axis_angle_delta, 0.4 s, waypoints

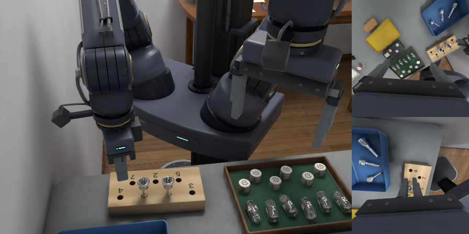R 457 96 107, -1 0 -100, -64 -77 0, 12. L 399 356 296, 0 0 -100, 0 -100 0, 110. Camera 816 463 605, -67 -45 -59, -55 83 0

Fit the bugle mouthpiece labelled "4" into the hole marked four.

right position: -2.4 3.2 -0.8; rotation: 0.10 -0.50 -0.86 0.5; gripper: 4.4
left position: 0.0 0.0 0.0; rotation: 0.74 -0.67 0.00 0.1
